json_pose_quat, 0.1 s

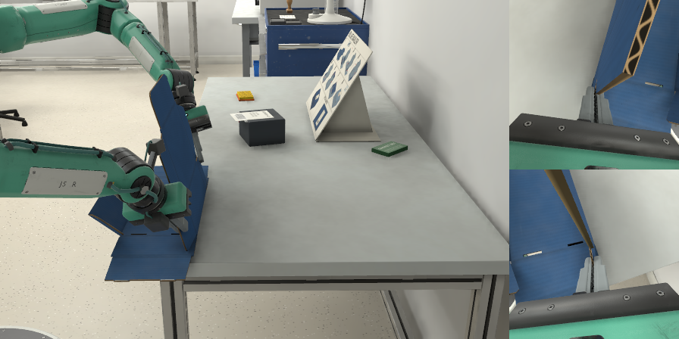R 605 -185 840, 31 60 -74, 95 -16 26, 2. L 607 164 845, 29 -60 -75, -96 -13 -26, 3. Base. Camera 750 -1179 1349, 0 93 -37, 100 0 -1
{"right": {"position": [0.605, -0.185, 0.840], "rotation": [0.124, -0.684, -0.635, -0.339], "gripper": 0.002}, "left": {"position": [0.607, 0.164, 0.845], "rotation": [0.127, 0.675, -0.646, 0.333], "gripper": 0.003}, "base": [0.000, 0.000, 0.000]}

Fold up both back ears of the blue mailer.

{"right": {"position": [0.609, -0.183, 0.843], "rotation": [0.169, -0.753, -0.571, -0.281], "gripper": 0.000}, "left": {"position": [0.609, 0.162, 0.842], "rotation": [0.173, 0.752, -0.574, 0.273], "gripper": 0.001}}
